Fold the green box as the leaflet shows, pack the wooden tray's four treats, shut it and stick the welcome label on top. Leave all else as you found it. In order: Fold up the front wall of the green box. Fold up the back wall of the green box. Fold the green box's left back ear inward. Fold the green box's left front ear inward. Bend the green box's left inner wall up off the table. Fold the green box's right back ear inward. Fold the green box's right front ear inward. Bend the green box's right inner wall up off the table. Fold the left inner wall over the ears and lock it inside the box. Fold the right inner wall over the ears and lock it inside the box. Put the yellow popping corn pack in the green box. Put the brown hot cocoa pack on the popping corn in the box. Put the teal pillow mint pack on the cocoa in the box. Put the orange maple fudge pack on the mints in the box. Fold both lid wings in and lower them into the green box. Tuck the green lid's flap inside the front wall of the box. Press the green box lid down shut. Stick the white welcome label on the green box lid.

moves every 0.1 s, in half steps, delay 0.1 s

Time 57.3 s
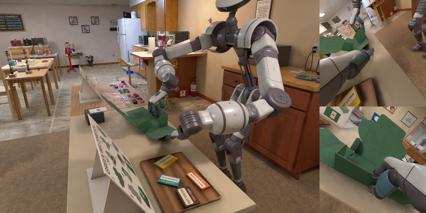C520 R489634579500600500408500461000t522543652i534560654m507562653e497551701 L520642479500600500539500408035t572372592i538323619m506310625e631581487

R502526502 L492448516m499500500
Rm500493497 L490426524
L484424532
L477428540
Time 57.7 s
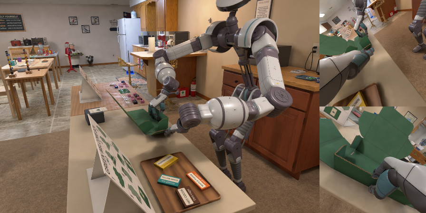C520 R490637579499600499408499461000t522543652i534559653m506562653e498552701 L519631483500600499539500408034t572372592i538323619m506311626e631578486

L473434550m501499500
L471442558
L469452564m501499499
L467460568m501500500
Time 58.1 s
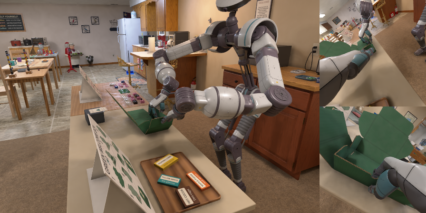C520 R490637579499600499408499461000t522543652i534559653m506562653e498552701 L514618493500600499539499408034t572372592i538323619m506311627e627577486

L465470574e472504508
L471482560m500498497
L484492532
Lm500497496
